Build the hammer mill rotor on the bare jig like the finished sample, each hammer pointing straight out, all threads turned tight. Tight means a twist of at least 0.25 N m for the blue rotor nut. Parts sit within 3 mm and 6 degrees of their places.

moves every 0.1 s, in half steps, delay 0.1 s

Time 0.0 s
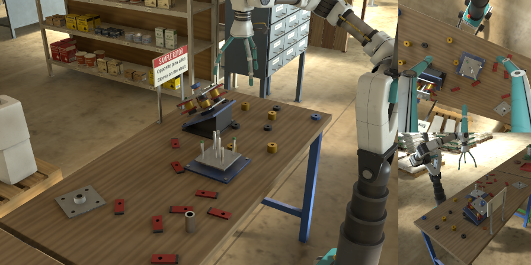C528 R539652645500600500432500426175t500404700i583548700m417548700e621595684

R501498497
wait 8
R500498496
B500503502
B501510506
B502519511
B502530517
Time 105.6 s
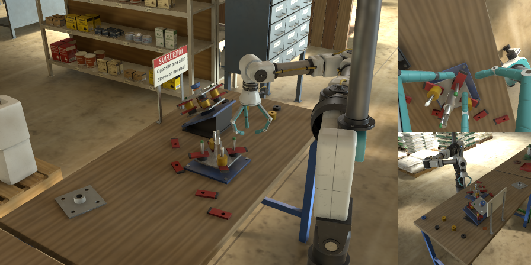C528 R549717643500600500510499400051t500468672i527516671m473516671e640641639

B498489502
B496481503
B494473505
B492465507
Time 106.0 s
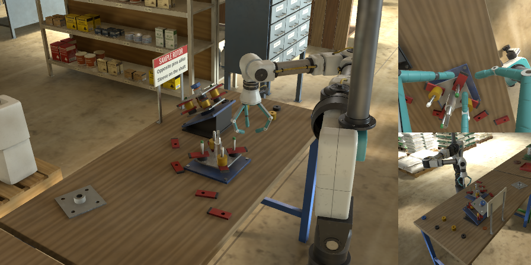C528 R550716646501600500510500401051t500468672i527516671m473516671e642641643

B491458508
B490452508
B489448509
B488444510
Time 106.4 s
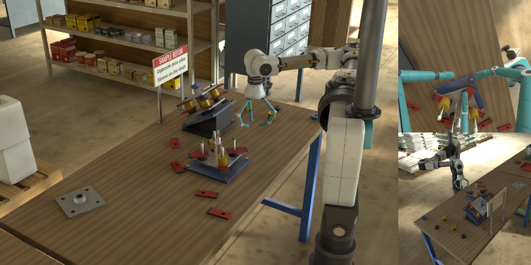C528 R556717661501600500513500401051t500468672i527516671m473516671e648641659

B487440511
B487437511
B487436511
B487436512
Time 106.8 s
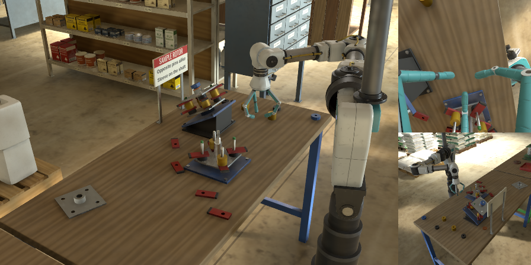C528 R564717682501600500516499401051t500468672i527516671m473516671e656641683

B486436512
B486437511
B487440510
B488444510
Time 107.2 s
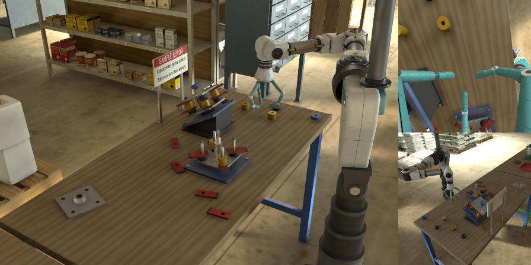C528 R572717706501600499519499402051t500468672i527516671m473516671e663641710

B489448510
B490453509
B492460507
B493467506
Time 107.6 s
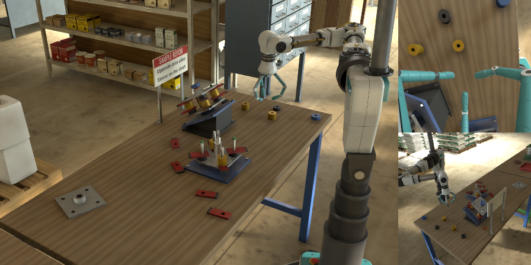C528 R577717725500600499522499402051t500468672i527516671m473516671e668641732

B494474504
B496481503
B498489502
hold
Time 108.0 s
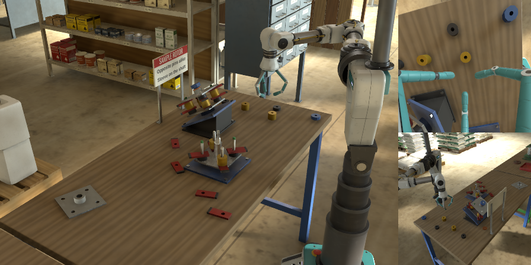C528 R580717735500600499523499403051t500468672i527516671m473516671e671641743

hold
hold
hold
hold
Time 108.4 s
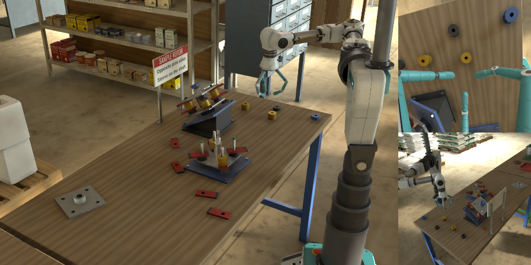C528 R580716735501600500524500403051t500468672i527516671m473516671e671641744

hold
hold
hold
hold
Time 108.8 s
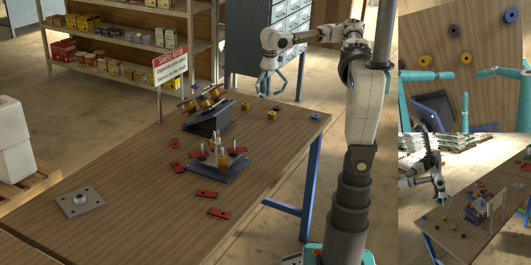C528 R580717736501600500523499403051t500468672i527516671m473516671e671641744

hold
R513518504
R525544514500502500500
R541574524501502502500
R548594529501504502500
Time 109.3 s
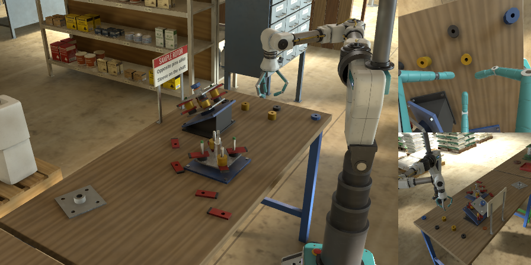C528 R581719737501600500523499403051t500468672i527516671m473516671e673641744

R541590524
R530574514
R514550506
R508532503
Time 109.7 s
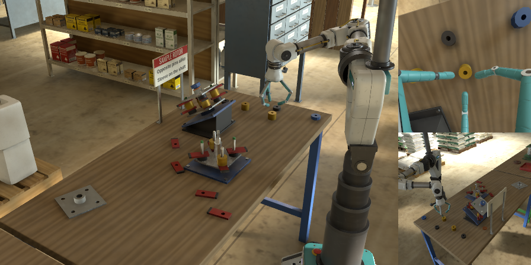C528 R587733741500600499522499402051t500468672i527516671m473516671e677640742

R504516500
hold
hold
hold
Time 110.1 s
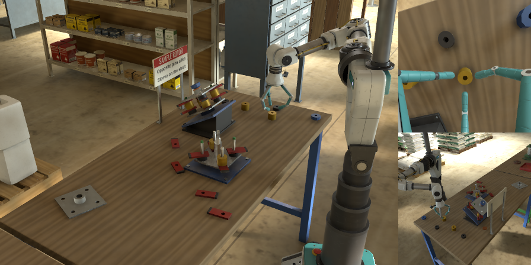C528 R588738742500600500521500402051t500468672i527516671m473516671e677640742

R499516494t500502495i499499496m501499496
R498534492t500504498i496497498m504497498
R498554492t500501497i499499497m501499497
R499564494i500500499
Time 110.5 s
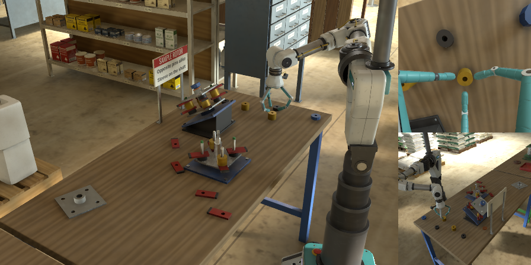C528 R588741741500600500521500402045t500471669i525514668m475514669e676640743

R503558496e483512506
R504546498
R504528498
hold
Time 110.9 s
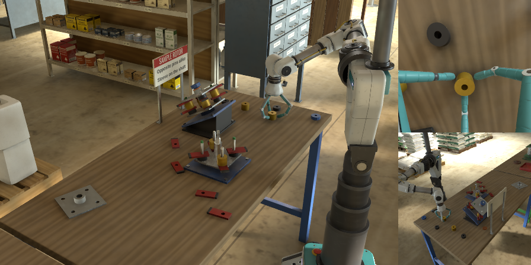C528 R588750741500600500521500402047t500470667i526515667m474515667e673642744

hold
R501498497
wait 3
Rt500503500i498499500m502499500
Rt500505500i496497500m504497500
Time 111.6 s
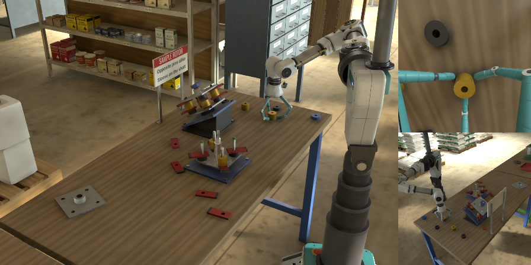C528 R588751741500600500521500402047t500470667i526515667m474515667e673642744

Rt500505500
Rt500505500i496498500m504498500
Rt500505500i496498500m504498500
Rt500501500i499500500m500501500
Rt500506496i493496496m507496496
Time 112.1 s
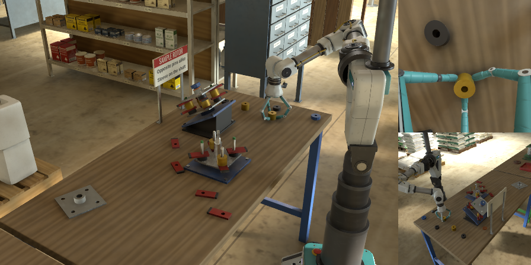C528 R588751741500600500521500402036t500477668i521512668m479512668e673642744

Rt500512492i485491491m515491491
R501496497t500517490i480488488m520488488
R495482491
R487466480t500515492
R465448453t500514493
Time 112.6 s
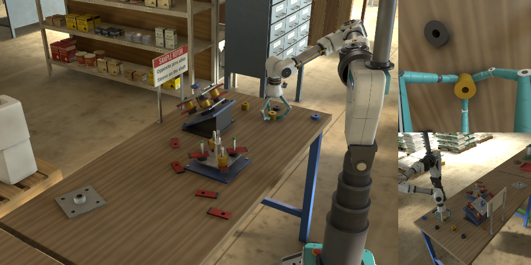C528 R588751741500600500521500402033t500479665i520512667m480512666e673642744

R441436424
R421430401
R409430387
R405430380
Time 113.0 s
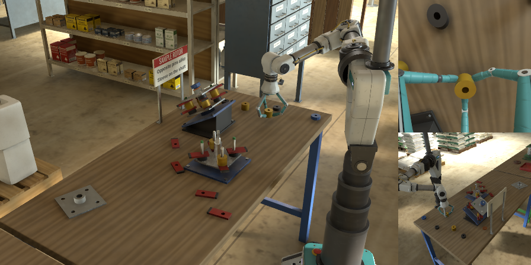C528 R580743731500600500521500402033t500479665i520512667m480512666e667643745

R404434376
R403436374
R403436374e361500501
R401436375
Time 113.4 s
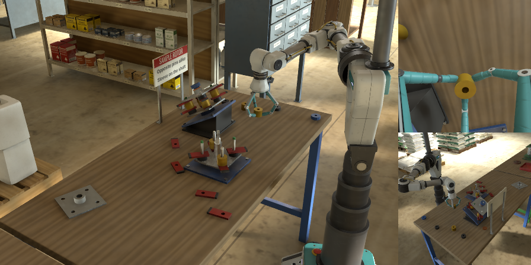C528 R565733712500600500521500402033t500479665i520512667m480512666e648645747

R403436374
R402438377
R403438374
R403440374
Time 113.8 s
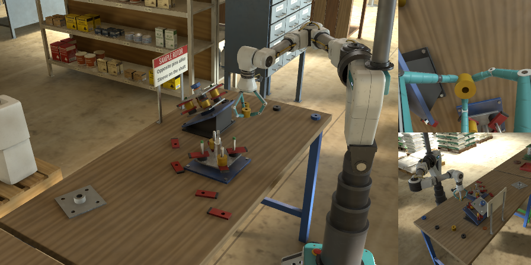C528 R549724693500600500521500402033t500479665i520512667m480512666e624644745

R402440373e356478441
R402444373e359474430
R399446372499502503500e367476424
R401452371e371480413
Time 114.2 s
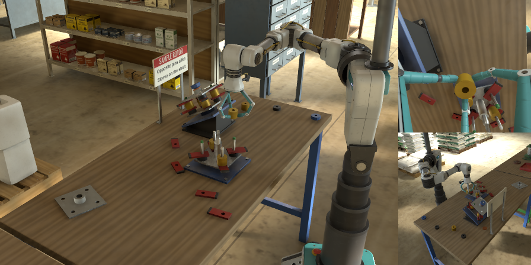C528 R534715673500600500521500402033t500479665i520512667m480512666e600641736

R398458370t500513494i480489488m520488488e378478405
R398468370
R401480371
R410508380
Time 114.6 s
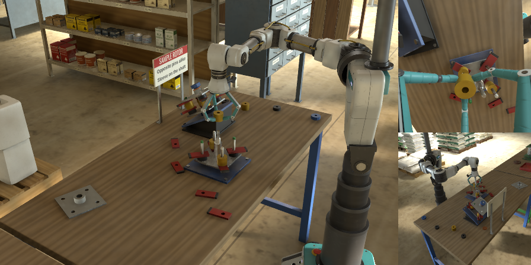C528 R517709653500600500521500402033t500479665i520512667m480512666e579637720

R423534398
R447550431
R470552459
R488540481
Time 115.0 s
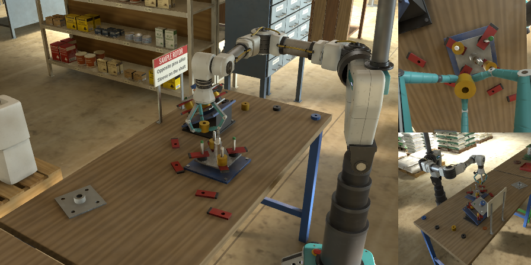C528 R504712636500600500521500402033t500479665i520512667m479512666e566639704

R499530494
hold
hold
hold
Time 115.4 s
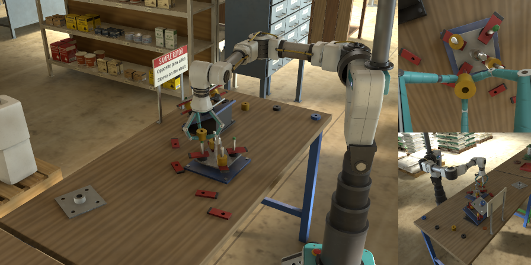C528 R502718634500600500521500402033t500479665i520512667m480512666e564643703

hold
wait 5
R504506498496500497500t500512495i480488487m521489488
R504518500491500496500
R504530500491500496500e508518512
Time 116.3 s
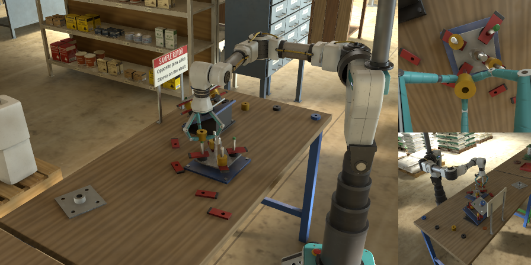C528 R503719634500600499521499402033t500479665i520512667m480512666e565643703

R502538499e506520508
R502552499e504528503
R502568499e502536499
R502568499e501536497
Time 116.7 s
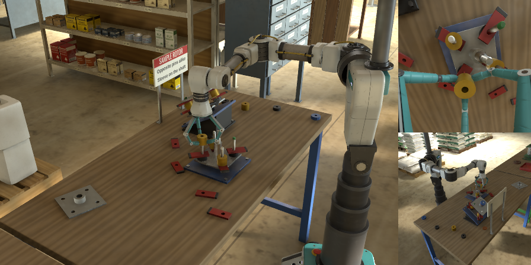C528 R503725634502600495521495402033t500478666i520511667m480512666e565647704

R502556499e501530497
R502534499e502520499
Re503510501
hold
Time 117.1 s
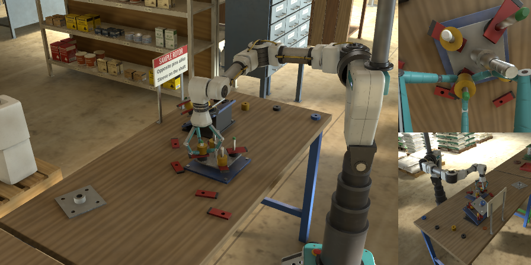C528 R503735634502600495521495402033t500478666i520511667m480512666e565651703

hold
Ri479490487m520488488
hold
R504500498t500510497i483492491m516491492
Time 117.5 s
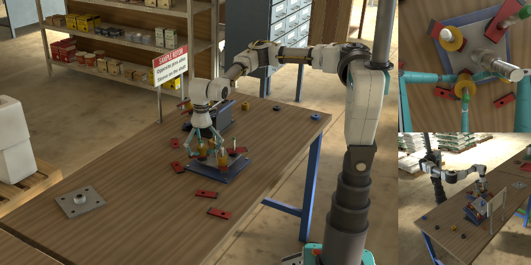C528 R503736634501600495521495402033t500479666i520512667m480512666e565652703

Rt500503499i494497498m506497498
R503498496t500499500i501500500m500501500
Rt500499500m499501500
R501492497t500498500i502500500
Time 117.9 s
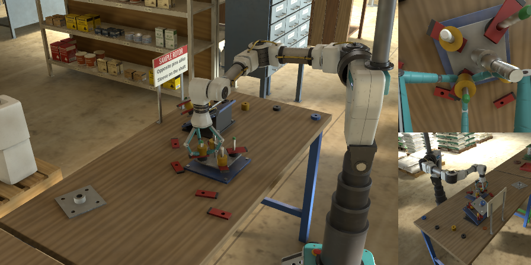C528 R503736634501600495521495402034t500478666i520512667m480513667e565652703

R501472497t500498500i502500500m498501500
R502442499t500495500i504502500m496502500
R504402503t500495500i504502500
R509370509t500496501e509436518
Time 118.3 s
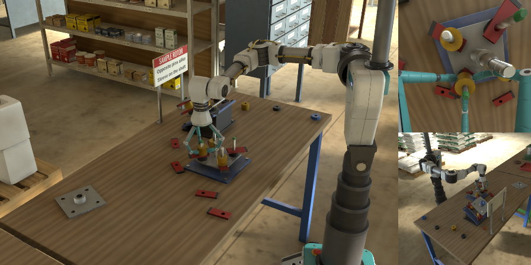C528 R503733634502600495521495402041t500474666i523513667m477514667e565650703

R523354528e522426534
R541356549m500499501
R560382579
R578414604502500499500
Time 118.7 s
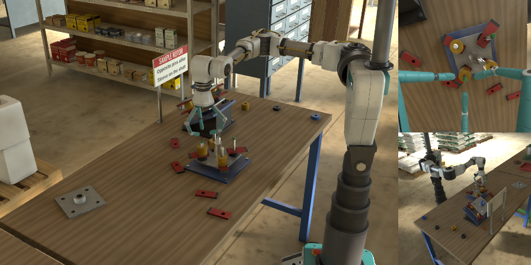C528 R505712638501600495521495402047t500470667i526515667m474515667e568640708

R590454625
R598484632e619494606
R600506635502500499500
R600516635
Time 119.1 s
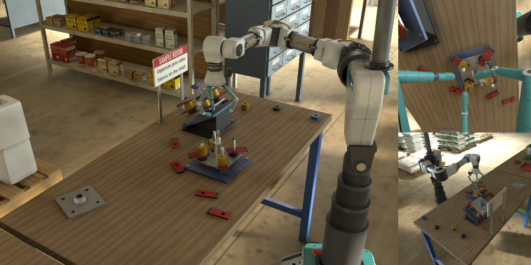C528 R518702656501600496521496402047t500470667i526515667m475515668e583636724

R597520637
R593522639502498499500
R588520642
R582520644
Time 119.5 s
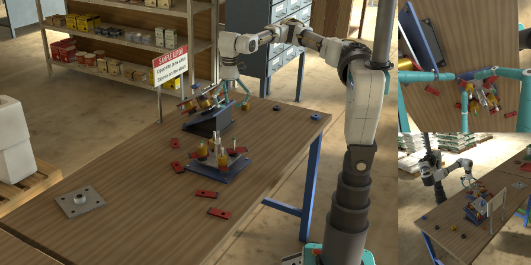C528 R533705679501600496521496402047t500470667i526515667m475515668e605638738

R578522649504500498500
R571522653
R564522656
R556520658503500501500
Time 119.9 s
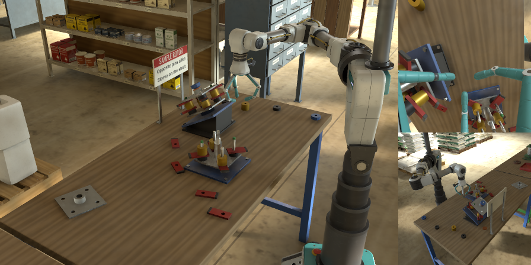C528 R545709703501600497521496402047t500470667i526515667m475515668e627641746

R547520660503500501500
R541520661
R534522664
R530528664
